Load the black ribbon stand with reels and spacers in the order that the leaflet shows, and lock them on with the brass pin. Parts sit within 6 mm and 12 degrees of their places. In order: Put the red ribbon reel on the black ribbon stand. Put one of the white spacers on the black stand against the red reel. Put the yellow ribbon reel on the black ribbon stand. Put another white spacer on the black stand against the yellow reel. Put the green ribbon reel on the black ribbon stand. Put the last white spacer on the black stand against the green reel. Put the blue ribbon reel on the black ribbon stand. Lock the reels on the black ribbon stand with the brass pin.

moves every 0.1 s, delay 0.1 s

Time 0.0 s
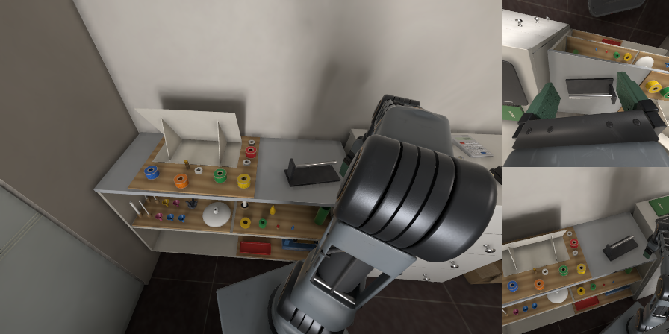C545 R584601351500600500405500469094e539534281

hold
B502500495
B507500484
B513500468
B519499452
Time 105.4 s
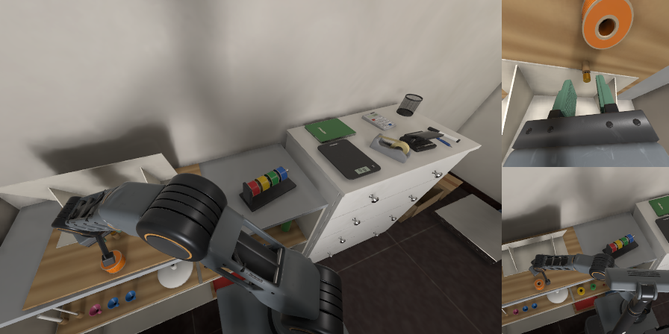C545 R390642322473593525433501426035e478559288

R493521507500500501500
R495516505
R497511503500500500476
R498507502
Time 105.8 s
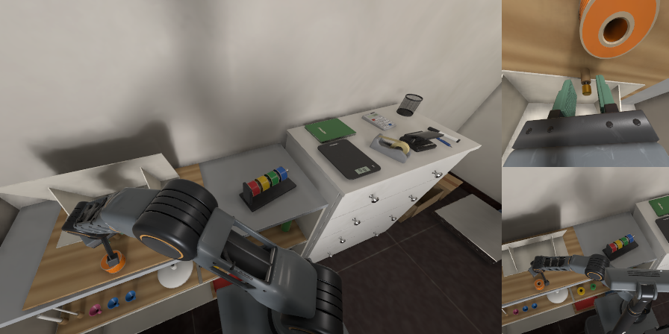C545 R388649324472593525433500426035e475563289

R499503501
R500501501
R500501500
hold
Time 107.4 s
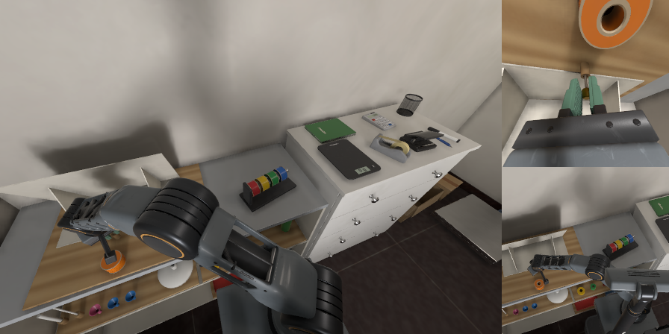C545 R388644324472593526433500426015e476562289

R523481505500497500500
R534484509500495500500
R543487512500493500500
R548489513499492500500
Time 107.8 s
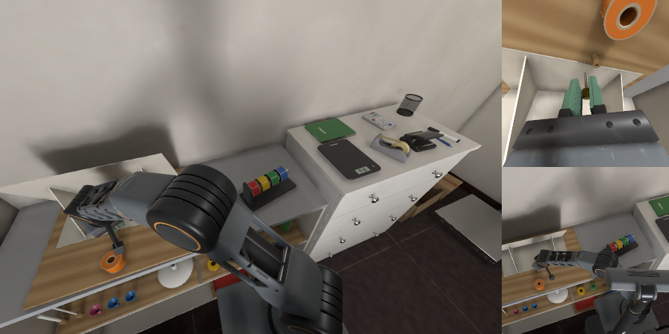C545 R398635327471592524437500422015e485553289

R549489514499491499500
R550488515500491499500
R550488516500491500500
R549488519500490500500
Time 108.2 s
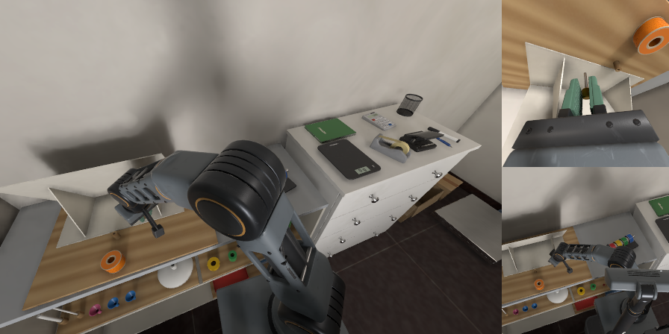C545 R419630333468593520448500415015e501542289

R548489521500489499500
R548490522500489499500
R548491523500490500500
R548492524500490500500
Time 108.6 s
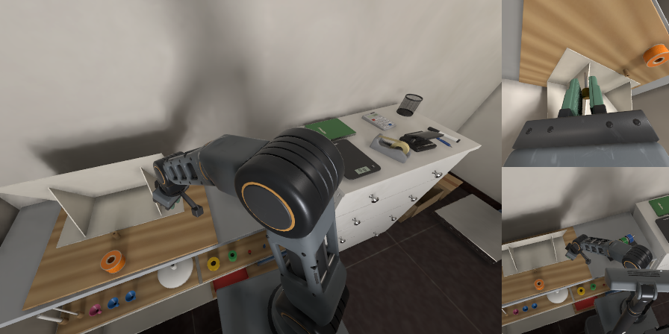C545 R440625342465593515462500408015e515537288

R547493525500489499500
R546494526500489499500
R547495526500489500500
R547495527500488500500
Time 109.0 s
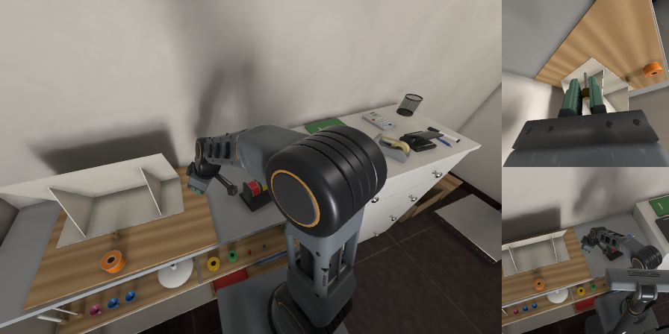C545 R464622354463593508479500402015e524536288

R547495527500488499500
R547496528500488499500
R547497527500488500500
R547498528500488500500
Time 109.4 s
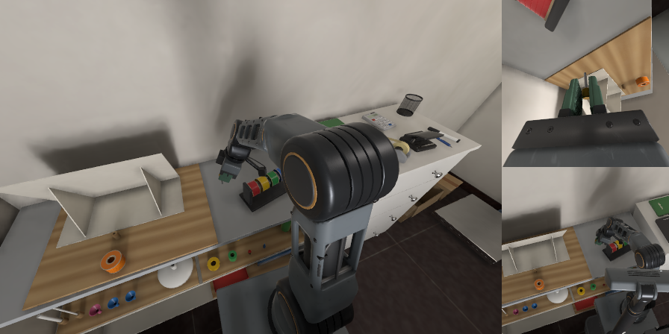C545 R482620365462593502495500400015e527536292

R547497528500488499500
R547497527500488499500
R548498527500487500500
R548498527500487500500
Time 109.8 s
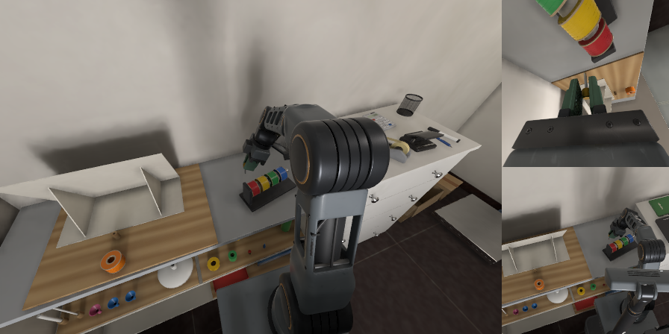C545 R502619376463593495513500401015e530539301

R548499526500487499500
R549500525500487499500
R548503523500487500500
R543509519500487500500
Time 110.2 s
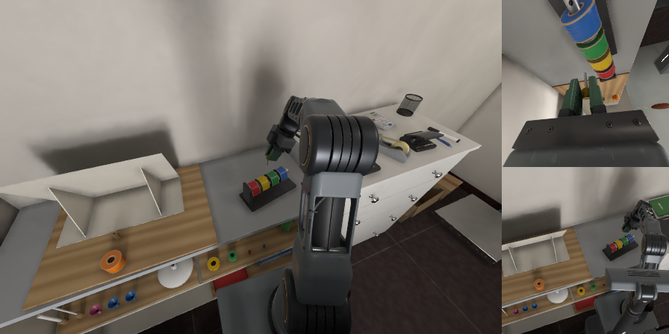C545 R524618388465593487533500406015e536545313

R536514514500488500500
R526517509500489500500
R518518504501491499500
R509515500501494499500
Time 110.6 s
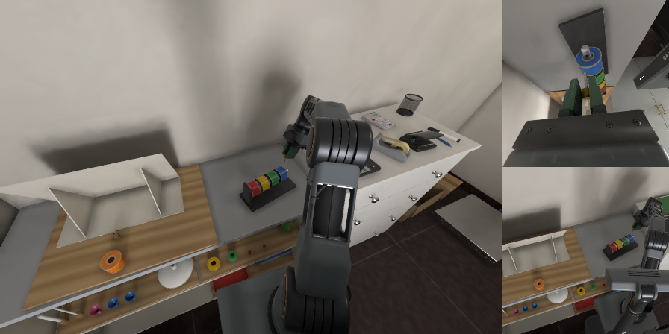C545 R540624394467592480551500414015e542553324

R502511498500496500500
R500507498
R499503499500499500500
hold
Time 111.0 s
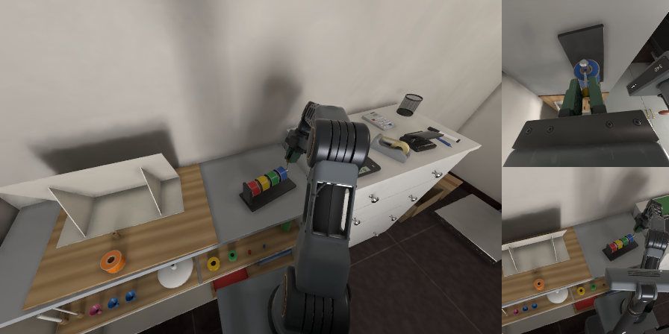C545 R542629394469593479556500417015e543554325

hold
R500500500
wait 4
R500501500
R499502499
R498503498500500499500
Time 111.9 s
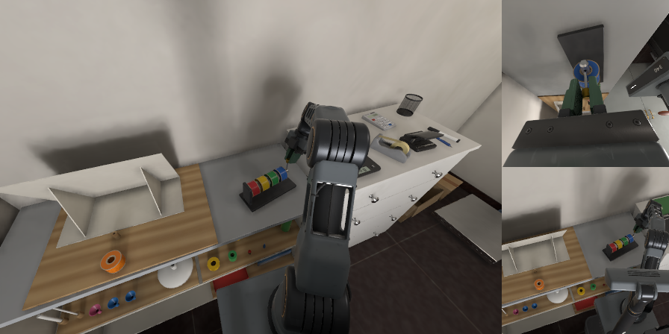C545 R542629393469593479556500417015e543554325

R497503498501500499500
R498504499
R499505500
R499505500
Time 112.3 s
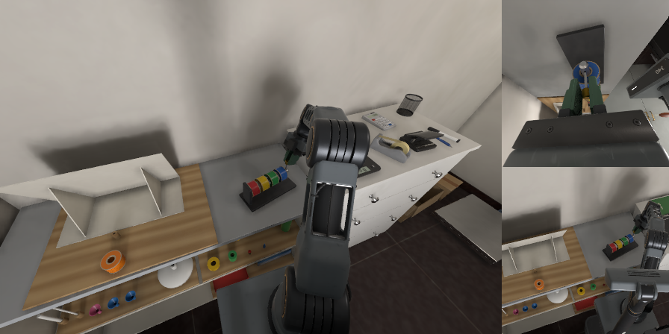C545 R541631393470593480556500417015e542554325

R500505500
R500505500
R500506500
R500506500
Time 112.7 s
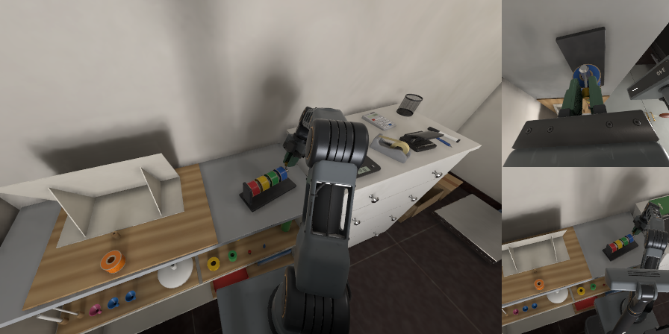C545 R540634393469593480556500417015e542555325

R500505500
R500505500
R500505500
R500506500
